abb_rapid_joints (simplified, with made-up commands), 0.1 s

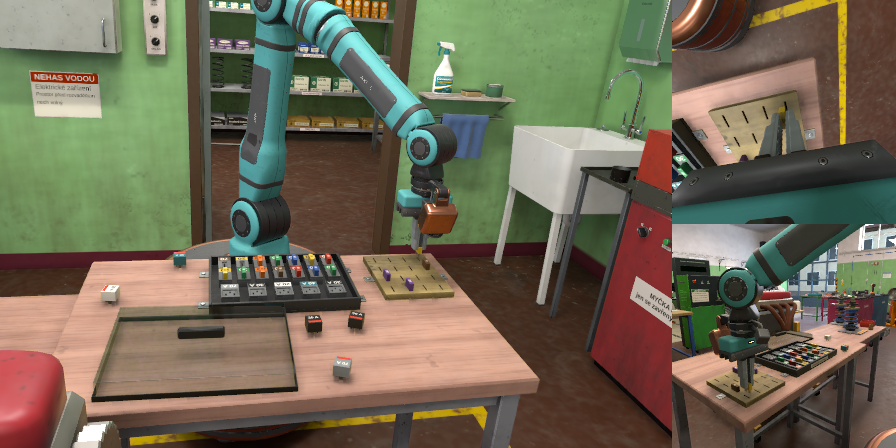R joints -9 1 123 0 56 36, 593 87 51, 0 0 -100, 45 89 0, 7. Camera 1367 -802 532, -72 60 -36, 62 78 7
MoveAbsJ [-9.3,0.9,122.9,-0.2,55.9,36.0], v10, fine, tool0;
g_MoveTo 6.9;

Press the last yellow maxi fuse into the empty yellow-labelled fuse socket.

MoveAbsJ [-4.4,-2.8,123.8,-0.1,58.8,31.1], v300, fine, tool0;
g_MoveTo 0.0;
